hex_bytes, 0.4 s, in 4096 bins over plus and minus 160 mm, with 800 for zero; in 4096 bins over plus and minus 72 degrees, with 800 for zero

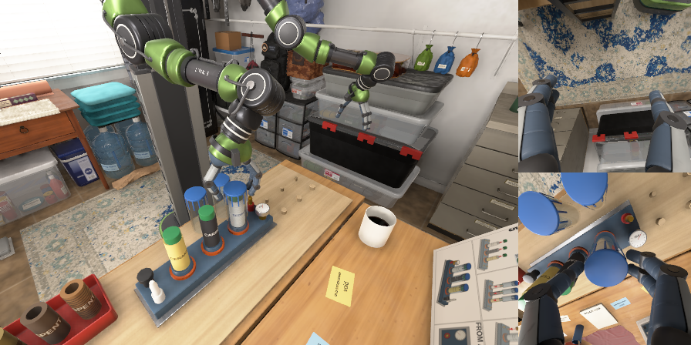R -62 368 431, 0 100 0, 93 0 36, 59, tips 0 -38 145, 12 38 147, -12 38 147. L 389 413 940, 0 100 0, -55 0 84, 126, tips 0 75 145, 12 -74 147, -12 -74 147. Base. Camera 1383, 0 59 81, 100 1 0

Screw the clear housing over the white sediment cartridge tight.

7F580C7FF7F87F73468518007F980D800800800800800800800800800800800800000800800800800800800800800800800800800
